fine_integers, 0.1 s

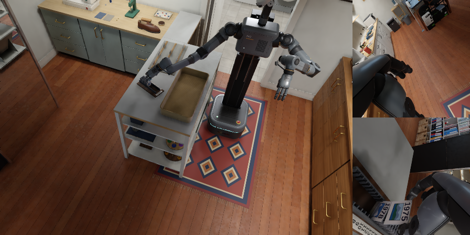R 490 -766 125, -33 -48 -81, 86 -51 -4, 30, tips 17 14 124, 26 77 125, 6 44 70, -13 40 62. L 571 208 379, 0 0 -100, -100 0 0, 96, tips 17 13 122, 29 -106 123, 6 -107 125, -18 -107 121. Base. Camera 1910 -187 1583, -59 -13 -79, -29 96 6
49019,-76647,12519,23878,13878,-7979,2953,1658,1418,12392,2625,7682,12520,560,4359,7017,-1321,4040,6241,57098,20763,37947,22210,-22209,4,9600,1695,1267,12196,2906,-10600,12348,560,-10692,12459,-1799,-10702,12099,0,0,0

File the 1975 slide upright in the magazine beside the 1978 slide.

49507,-76628,11818,23826,13888,-7892,1500,1696,1737,12382,2629,7418,12485,560,4355,7087,-1315,4042,6231,57011,20741,37995,22199,-22199,-18,9600,1695,1267,12196,2906,-10599,12349,560,-10691,12459,-1799,-10702,12099,-1,-3,-2
